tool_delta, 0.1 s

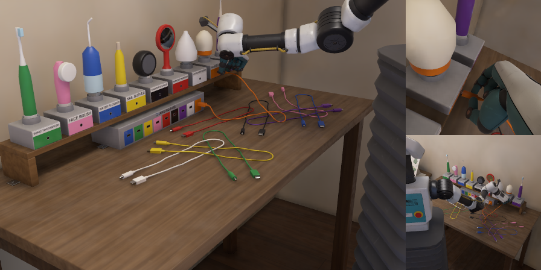R 65 438 1616, -29 94 19, 54 0 84, 0, tips 16 36 106, 19 55 109, 7 46 62, -10 44 56, -23 42 51. Base. Camera 533, 0 38 93, 100 1 0

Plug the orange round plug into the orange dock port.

R509499500500501500500t504526481i507471474m500500500r500500500l500500500 B500500500
